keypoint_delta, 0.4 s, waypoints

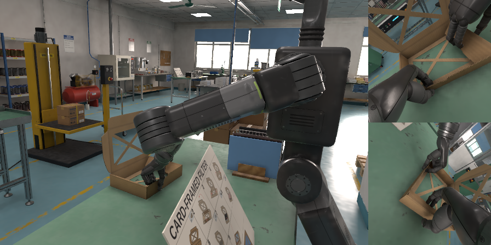R -66 466 1110, -12 99 7, -51 0 -86, 40, tips 15 19 124, 24 74 126, 6 74 126, -10 40 65, -21 39 59. L -85 485 928, 19 98 3, 88 -16 -46, 0, tips 13 -39 124, 21 -49 124, 7 -50 123, -10 -43 56, -22 -41 51. Base. Camera 502, 1 23 97, 100 -4 0

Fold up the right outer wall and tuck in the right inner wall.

R510517495479495510484496518t500505500i500502500m500497500r500500500l500500500 L502514498501499497501499497t507463480i498514493m497513492r500500500l501500500 B500500500
